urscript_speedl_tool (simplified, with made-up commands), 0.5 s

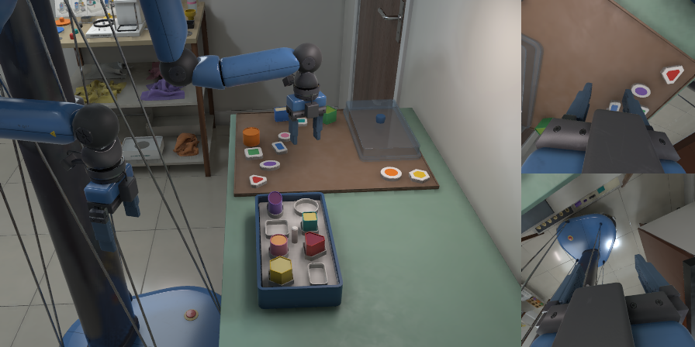R -290 627 751, 0 100 0, -23 0 -97, 94. L 102 693 1198, 0 100 -1, -95 0 -33, 58. Base. Camera 793, -2 56 83, 100 3 0

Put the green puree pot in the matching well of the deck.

right: speedl(in_tool([0.000, 0.000, 0.000, 0.00, 0.00, 0.00]), a=5)
right: rq_move(0)
left: speedl(in_tool([-0.182, -0.147, 0.016, 0.00, -0.01, -0.26]), a=5)
left: rq_move(99)
set_base([0.000, 0.000, 0.000])
